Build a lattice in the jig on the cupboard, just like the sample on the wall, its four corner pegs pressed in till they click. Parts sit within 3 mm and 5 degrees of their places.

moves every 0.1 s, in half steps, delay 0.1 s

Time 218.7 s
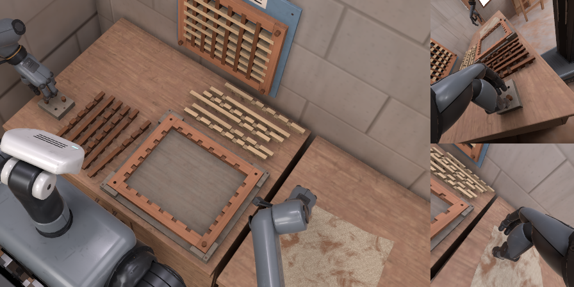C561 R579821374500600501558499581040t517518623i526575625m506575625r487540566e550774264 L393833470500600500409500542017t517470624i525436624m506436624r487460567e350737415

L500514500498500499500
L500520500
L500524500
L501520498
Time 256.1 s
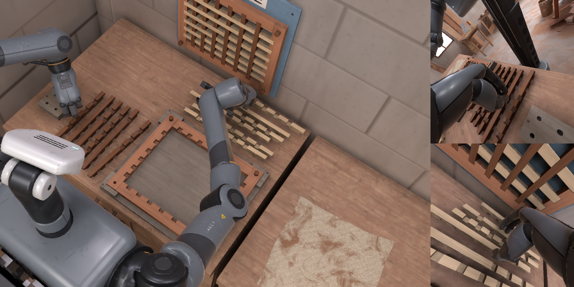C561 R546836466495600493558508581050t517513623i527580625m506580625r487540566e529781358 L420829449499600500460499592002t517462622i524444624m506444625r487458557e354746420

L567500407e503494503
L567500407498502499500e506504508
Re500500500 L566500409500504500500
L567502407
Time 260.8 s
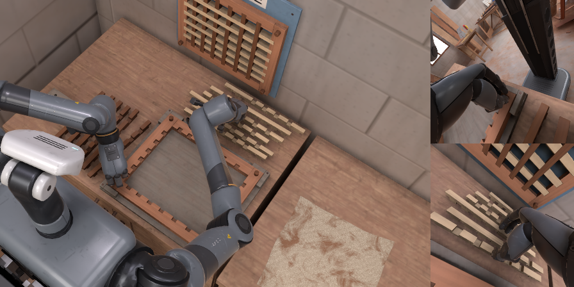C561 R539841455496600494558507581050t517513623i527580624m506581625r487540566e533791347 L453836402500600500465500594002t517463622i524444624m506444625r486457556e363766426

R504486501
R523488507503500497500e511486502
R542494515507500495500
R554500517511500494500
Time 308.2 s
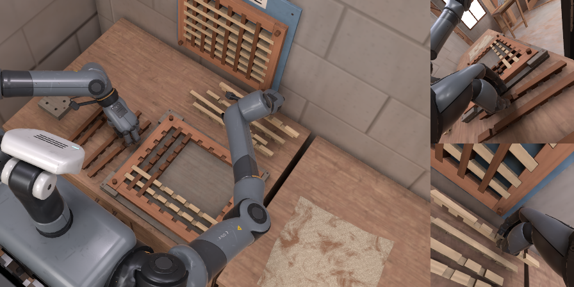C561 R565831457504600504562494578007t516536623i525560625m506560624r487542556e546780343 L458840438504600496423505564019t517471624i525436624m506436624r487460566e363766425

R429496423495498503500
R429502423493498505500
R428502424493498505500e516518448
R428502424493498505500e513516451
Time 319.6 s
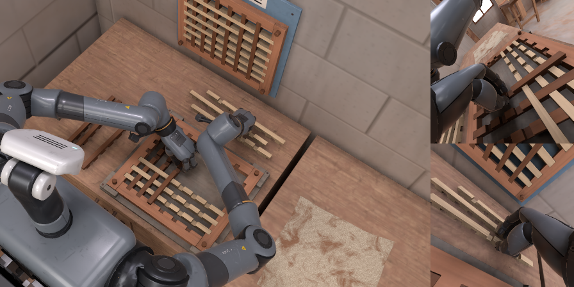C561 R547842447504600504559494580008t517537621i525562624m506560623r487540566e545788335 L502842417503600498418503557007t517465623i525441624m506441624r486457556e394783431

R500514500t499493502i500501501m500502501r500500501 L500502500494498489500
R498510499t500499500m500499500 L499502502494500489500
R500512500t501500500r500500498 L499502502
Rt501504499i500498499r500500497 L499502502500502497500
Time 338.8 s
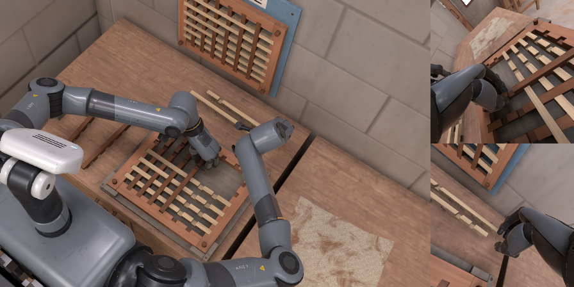C561 R571828432500600501558499581017t517530623i525564624m506563624r487541567e558778320 L517841419491600504417491555008t517466623i524442624m506441624r486457556e414782432

L494502500487500484500
L492502503486500483500
L492500506486498483500
L496502505494500492500
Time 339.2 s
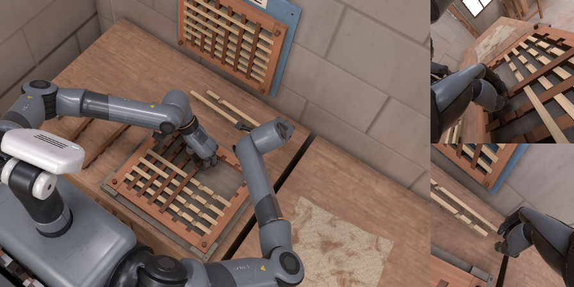C561 R571828432500600501558499581017t517530623i525564624m506563624r487541567e558778320 L516841419503600495417505555008t516466623i525442624m506441624r486457556e407785431

L502504501502500501500
L503504500502500504500
R500500500 L500500500
hold
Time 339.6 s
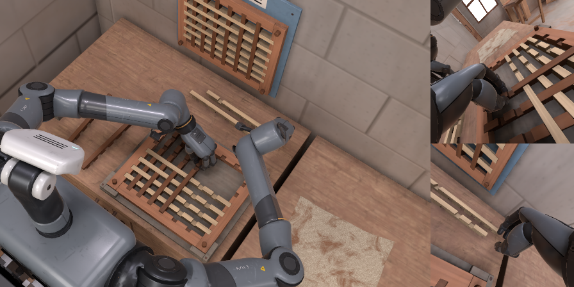C561 R571828431500600501558499581017t517530623i525564624m506563624r487541567e558778320 L516842419503600494417506555008t517466623i525442624m506441624r486457556e408785431

hold
R485502514501500498500 L500500500503500500500t505472488i499516494m500512495
R473508532501502498500 L501502498504500501500t501490497i500505498m500504498
R456514551503504497500 L501504498t500501500i500499500m500499500
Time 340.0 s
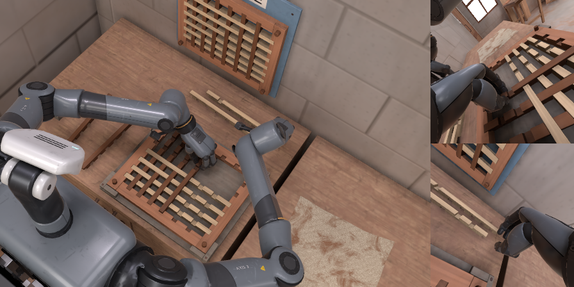C561 R569828433501600501559499581017t517530623i525564624m506563624r487541567e557779323 L516842419503600496417505555008t517466623i525441625m506441624r486457556e408785431

R444516568504504495500e469514563 L500506500t500501500
R437524573504504495500e461512570 Lt500501500i500498500m500498500
R443530567505506497500 L497500500t500502500i500498500m500498500
R462536544 L497496500t500503500i500497500m500497500
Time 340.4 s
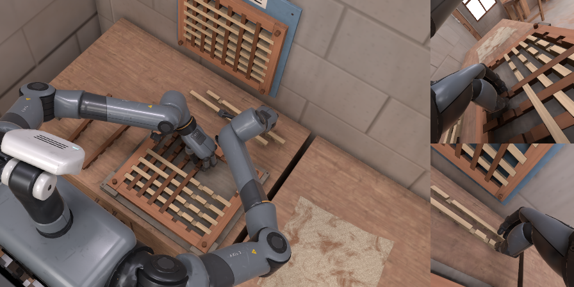C561 R558833448503600503561496579017t517530623i525564624m506563624r487541567e549782337 L516843419503600496417505555013t516468623i525439625m506439624r486457556e408785431

R483538520 L500492500
R496526505 L499478502
L493466505r500501502
L469462524500502500500r500501505
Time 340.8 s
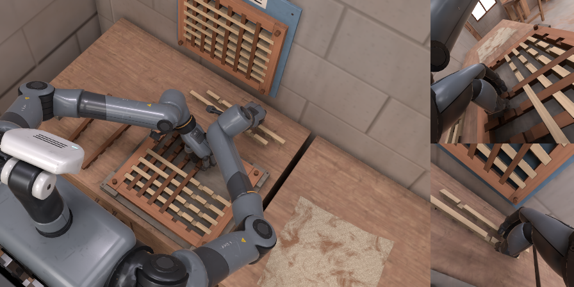C561 R554839452504600504562494578017t517530623i525564624m506563624r487541567e545784340 L515840419503600496417505555018t516471623i525437625m506436624r486457556e407783432

L443464541r500500506
L426478558500502500500r500501505
L418492564500502500500i500499500r500501505e434472506
L417500566500502500500r500501504e435472502
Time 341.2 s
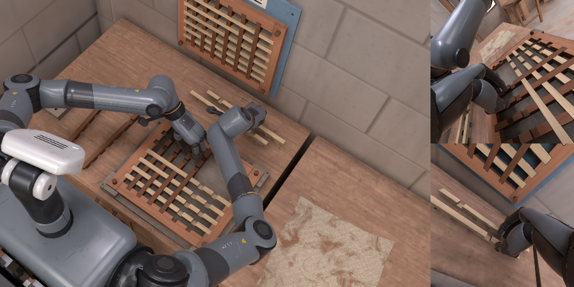C561 R554839452504600505562494578017t517530623i525564624m506563624r487541567e545784340 L503834429503600497418505557018t516471623i525437625m506436624r487459563e394778434

L418500564500504500500e439474497
L418500564t501500500
L417500566
L417500566500502500500
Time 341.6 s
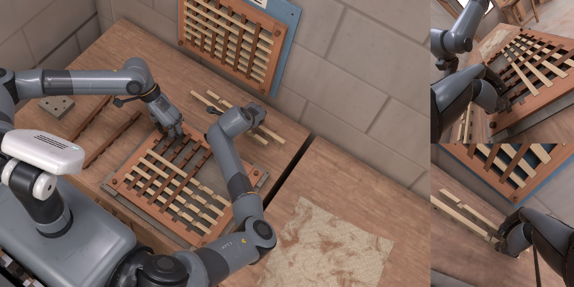C561 R554839452504600505562494578017t517530623i525564624m506563624r487541567e545785340 L485833443504600497419505558019t517471623i525436625m506436624r487459566e381773433

L418502564500504500500
L420508563
L426514558500502500500
L450526539
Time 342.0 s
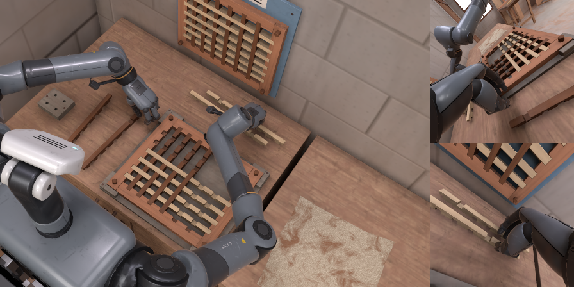C561 R554839452504600505562494578017t517530623i525564624m506563624r487541567e545785340 L468834456505600497420506560019t517471623i525436625m506436624r487459566e374770430

L476534519e503504500
L493524505
L500508500
hold
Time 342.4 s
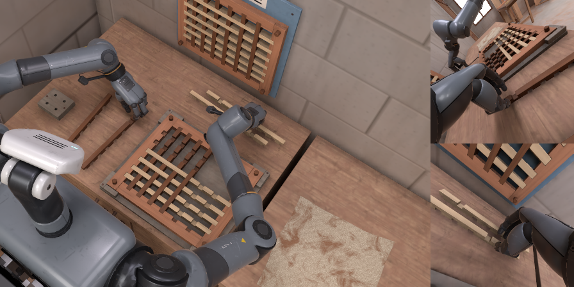C561 R554839452504600505562494578017t517530623i525564624m506563624r487541567e545784340 L463839461505600497420506560019t517471623i525436625m506436624r487459566e374771430

hold
hold
hold
R500506500
R500514500501500498500
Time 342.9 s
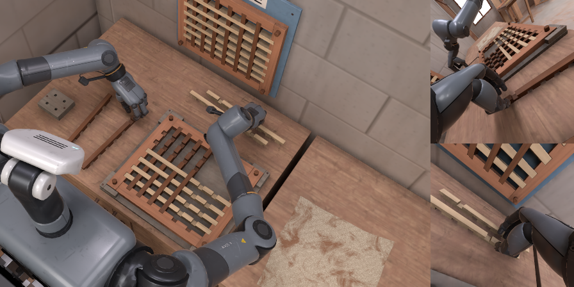C561 R554839452504600505562494578017t517530623i525564624m506563624r487541567e545785340 L463840460505600497420506560019t517471623i525436625m506436624r487459566e374771430

R498518499
R498518499
R500516500
R500512500
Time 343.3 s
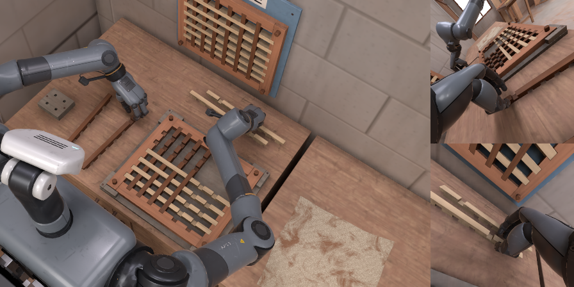C561 R554843452504600505562493578017t517530623i525564624m506563624r487541567e544786340 L463840460504600497420506560019t517471623i525436625m506436624r487459566e374771430

R500508500
R500506500
Rm500501500
Rm500501501
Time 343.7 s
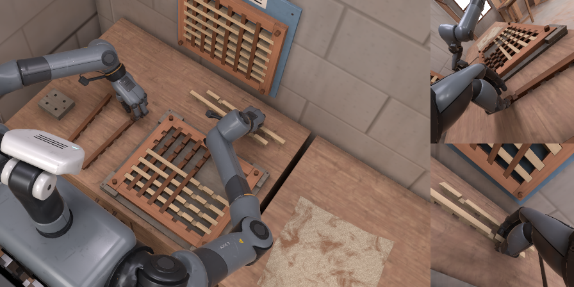C561 R554844452504600505562493578017t517530623i525564624m506563624r487541567e544786340 L463839460505600497420506560019t517471623i525436625m506436624r487459566e374771430

Rm500501501
hold
Rt500502500i500499500m500499500
R500504500t500504500i500496500m500496500
hold
R498506499t500504500i500496500m500496500
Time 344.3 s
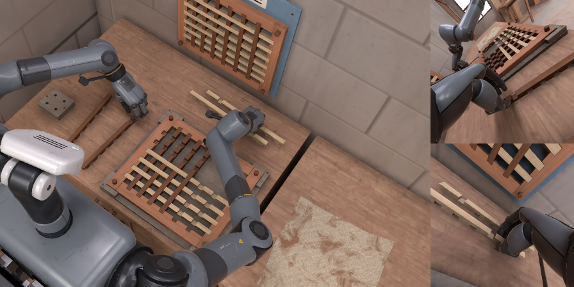C561 R554844452505600506562493578013t517532623i525562624m506561624r487541567e544786340 L463839460505600497420506560019t517471623i525436625m506436624r487459566e374771430

Rt500499500i500496500m500501500
Rt500507498i500498499m500497499
R500504500t502521492i499491496m500491495r500500498
R500492500t504534484i499485493m500484492r500500497
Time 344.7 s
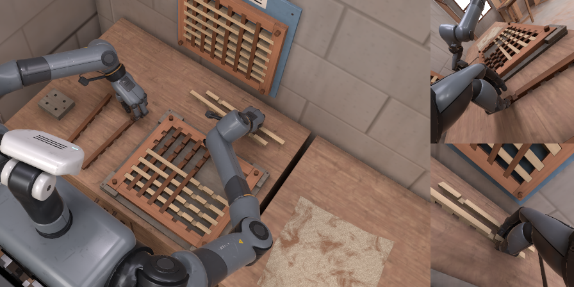C561 R554844452505600506562493578010t517533623i525560624m506560624r487541567e544787340 L463839460505600497420506560019t517471623i525436625m506436624r487459566e374771430

R500476500t505537481i499482492m500483491
R502448501t505535483r500500497
R498428496r500500497e524472497
R487424475499500502500
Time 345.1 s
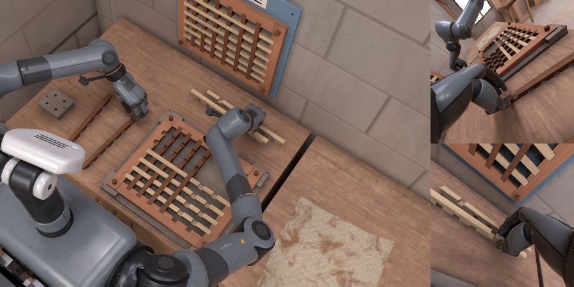C561 R554837452504600505562493578008t516535623i525559624m506559623r487541563e547783339 L463840460504600497420506560019t517471623i525436625m506436624r487459566e374771430

R474438451495498503500r500500497
R462464428493498505500
R454488413492498506500
R450500404491498508500r500501497e523508433
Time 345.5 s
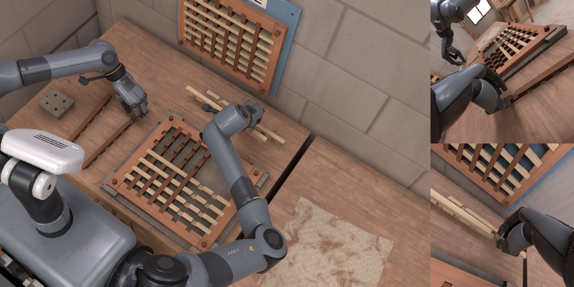C561 R548826440502600503561497579008t516535623i525559624m506559623r487541560e552783328 L463840460505600497420506560019t517471623i525436625m506436624r487459566e374771430

R449500403491496508500e521504436
R448500405491496508500e515506436
R448502405492498506500e511504438
R449508406490498505500m500483492r500501499
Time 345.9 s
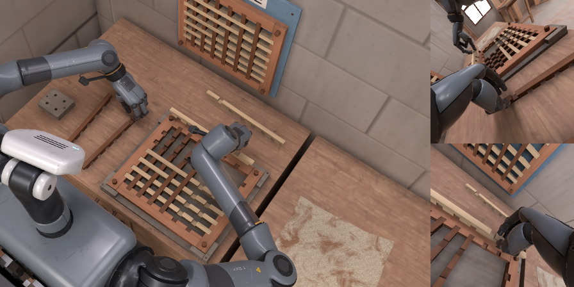C561 R537826420497600497559504580008t516535623i525559624m506559623r487542557e556784314 L463840460505600497420506560019t517471623i525436625m506436624r487459566e374771430

R454516413490498505500
R469528441493498505500
R485536474
R495526493t507535482
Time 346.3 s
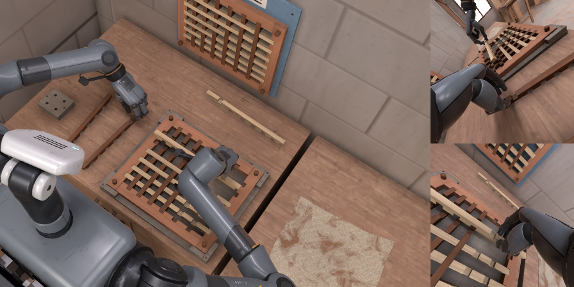C561 R529830405495600493558509581008t516535623i525559624m506559624r486543556e556786305 L463839460505600497420506560019t517471623i525436625m506436624r487459566e374771430

R498512499499500502500
hold
hold
hold
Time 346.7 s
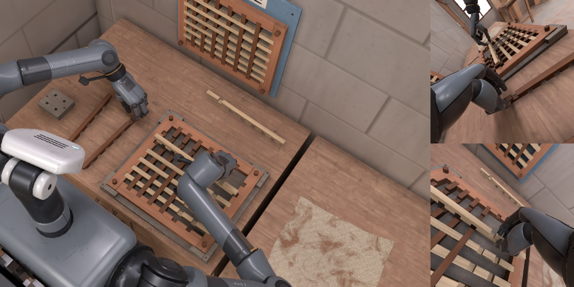C561 R528833404494600492558510581007t517535623i525559624m506559624r486543556e556787305 L463840460504600497420506560019t517471623i525436625m506436624r487459566e374771430

hold
R500506500500498500500 L500506500499502502500
R500512500500494500500 L500514500
R498514499498492499500 L500520500
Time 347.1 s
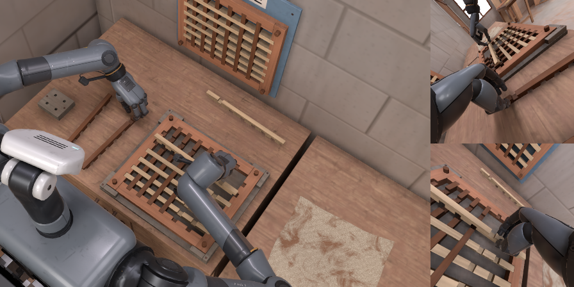C561 R528834404495600492557510582007t517535623i525559624m506559624r486543556e555787305 L463840460504600496421505561019t517471623i525436625m506436624r487459566e375771430

R498512499498494499500 L501522498
R501510498500496500500 L500518500
R503508497 L500512500
R503508497 L500508500
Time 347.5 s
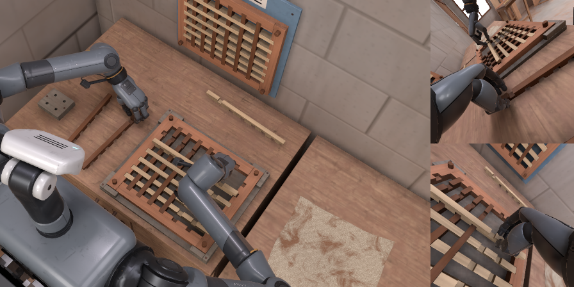C561 R528836404495599491554510584007t517535623i525559624m506559624r486543556e555787304 L463845460504600496421505561019t517471623i525436625m506436624r487459566e376773430

R501508498
R500508500 L498502499
R499508502
R497510500500500503500
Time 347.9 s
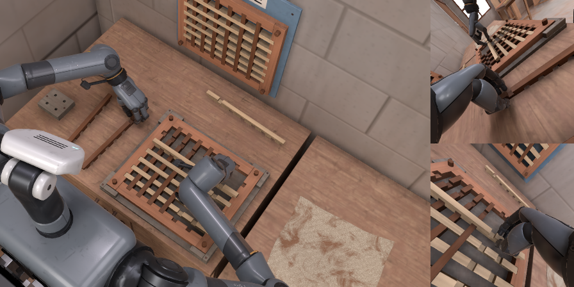C561 R528838404495599491554510584007t517535623i525559624m506559624r486543556e555787304 L463846460504600496421505561019t517471623i525436625m506436624r487459566e376774430

R498508499502500504500
R502504501
R505502504
R506502508
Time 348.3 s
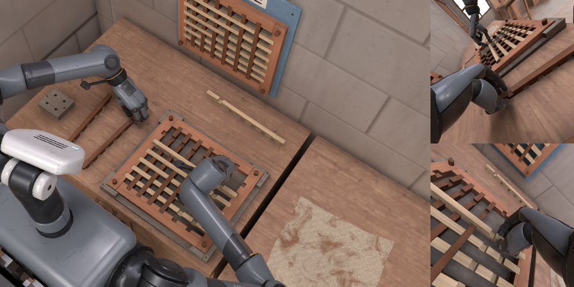C561 R528839404494599492554510584007t517535623i525559624m506559624r486543556e555788304 L463845460504600496421505561019t517471623i525436625m506436624r487459566e376774430

R506502508t505534482 L502500501
R506502505
R506502505
R502502504501502498500
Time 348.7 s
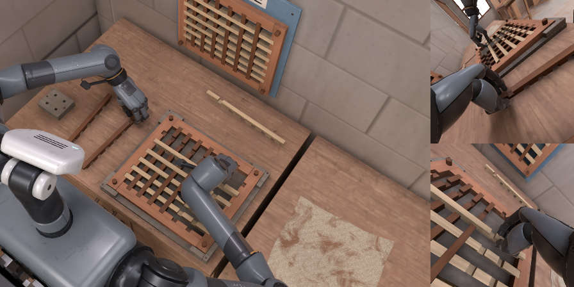C561 R529840405493599492553511584007t517535623i525559624m506558624r486543556e555788304 L463845460504600496421505561019t517471623i525436625m506436624r487459566e376774430

R499502504505502497500
R497502500511500494500
R495502496518500489500
R494502492519500487500 L500500500
